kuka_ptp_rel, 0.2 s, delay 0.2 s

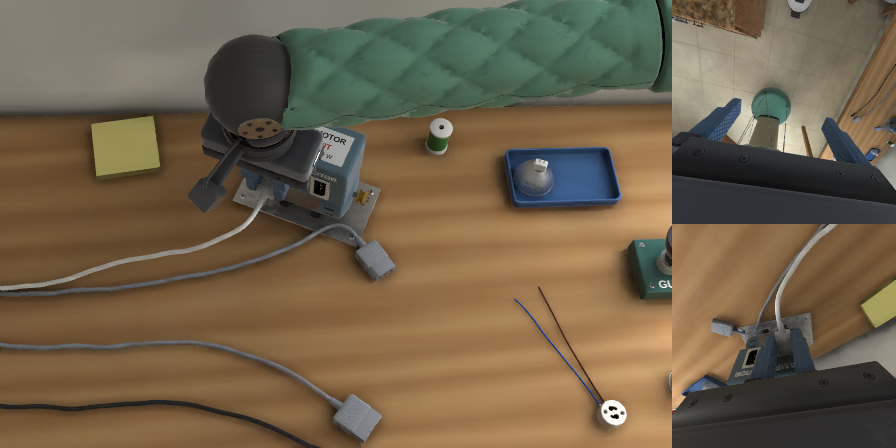R joints 106 100 -114 102 78 -86 -62, 509 -824 112, -5 -12 -99, 91 -42 0, 21. L joints 103 22 -65 101 109 -115 86, 641 -32 562, 0 0 -100, 0 -100 0, 110. Torso joints 718. Camera 523 -327 954, -9 -46 -88, -100 7 6

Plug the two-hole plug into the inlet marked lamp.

R: PTP_REL {A1 -0.09, A2 0.25, A3 0.15, A4 -0.18, A5 -0.03, A6 0.02, A7 -0.43}
R: GRIP(0.0)
